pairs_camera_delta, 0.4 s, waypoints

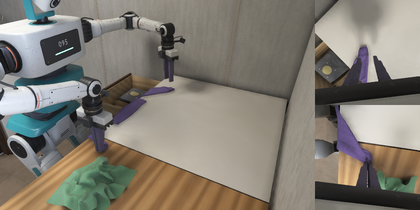R -221 164 901, 1 86 51, 87 25 -43, 4. L 62 -149 1290, 5 86 50, 49 41 -77, 39. Base. Camera 1417, -1 -86 -51

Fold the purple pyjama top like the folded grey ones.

R: position x=+0 y=+1 z=+0 rotation rx=+0.0 ry=+0.0 rz=-0.1 grip=-2 | L: position x=-55 y=+23 z=-46 rotation rx=-0.3 ry=+20.1 rz=+9.7 | base forward=+0 left=+0 turn_left=+0.0
